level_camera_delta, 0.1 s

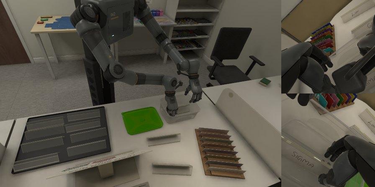R 260 773 687, -2 96 29, 30 28 -91, 43, tips 16 17 123, 26 77 125, 6 77 124, -13 40 67. L 376 677 707, 0 100 -1, -30 1 95, 55, tips 18 6 124, 25 -66 125, 6 -66 126, -14 -66 122. Base. Camera 814, 5 68 73, 100 -7 0

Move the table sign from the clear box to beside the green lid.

R500500500500500500501t500500500i500500500r500500500 L500500500500500500505t499508497i500503499m500504499r500504499
